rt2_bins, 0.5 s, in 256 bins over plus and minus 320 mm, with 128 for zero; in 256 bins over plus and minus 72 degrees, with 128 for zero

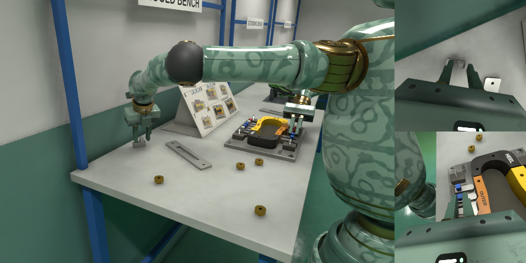R 343 53 50, -51 60 -61, 77 64 -1, 12. L 515 584 35, 26 2 -97, 9 -100 1, 33. Base. Camera -360 749 409, 85 -37 -37, -39 -92 3

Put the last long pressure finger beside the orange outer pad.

0 128 128 128 128 127 128 193 128 128 128 129 128 128 253 128 128 128
